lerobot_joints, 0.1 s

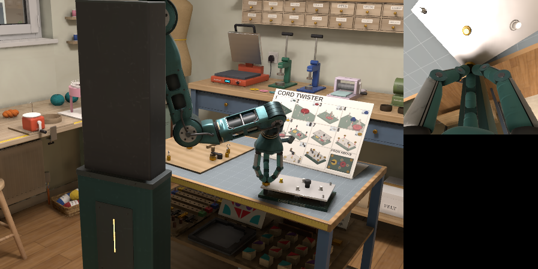R joints 64 9 100 40 -101 105, 295 -286 73, -1 -1 -100, -93 -37 1, 6, tips 0 -11 153, 10 6 153, -9 5 152. Torso joints 812. Base. Camera -1104 -643 651, 88 37 -29, 40 -92 2
{"j1.pos": 63.7, "j2.pos": 8.7, "j3.pos": 99.9, "j4.pos": 39.9, "j5.pos": -101.3, "j6.pos": 105.4, "grip.pos": 4, "thumb_x.pos": 0.0, "thumb_y.pos": -11.0, "thumb_z.pos": 152.9, "index_x.pos": 10.0, "index_y.pos": 5.8, "index_z.pos": 153.0, "middle_x.pos": -9.2, "middle_y.pos": 5.3, "middle_z.pos": 152.4, "t1.pos": 811.8, "forward.pos": 0.0, "left.pos": 0.0, "turn_left.pos": 0.0}

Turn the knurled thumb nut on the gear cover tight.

{"j1.pos": 63.7, "j2.pos": 7.5, "j3.pos": 99.7, "j4.pos": 39.3, "j5.pos": -97.0, "j6.pos": 108.2, "grip.pos": 3, "thumb_x.pos": 0.0, "thumb_y.pos": -10.5, "thumb_z.pos": 152.9, "index_x.pos": 9.1, "index_y.pos": 5.8, "index_z.pos": 152.0, "middle_x.pos": -9.2, "middle_y.pos": 5.6, "middle_z.pos": 152.5, "t1.pos": 811.7, "forward.pos": -0.1, "left.pos": 0.0, "turn_left.pos": 0.0}
